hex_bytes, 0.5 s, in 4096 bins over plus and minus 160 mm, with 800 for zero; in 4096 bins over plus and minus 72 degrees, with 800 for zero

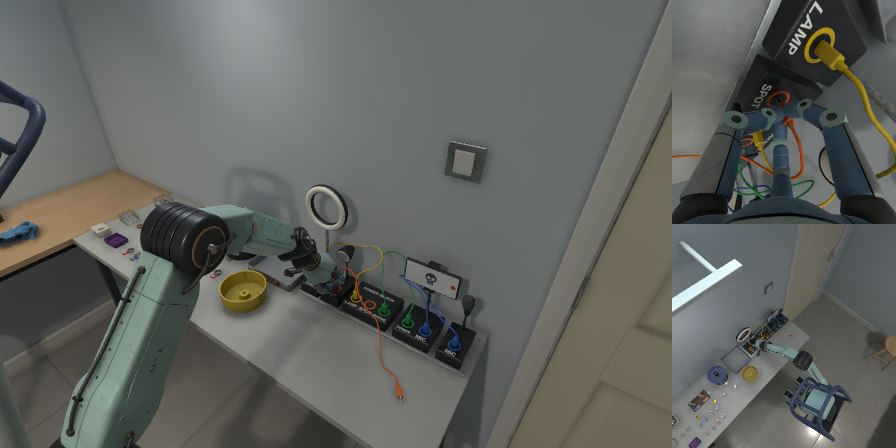R -11 747 835, 39 84 38, 42 -53 73, 5, tips 0 -8 144, 12 1 144, -11 1 144. Base. Camera 818, 0 54 84, 100 1 0

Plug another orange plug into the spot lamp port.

7FC7E184989C8047E9FC5800800800800800800800800800800800800
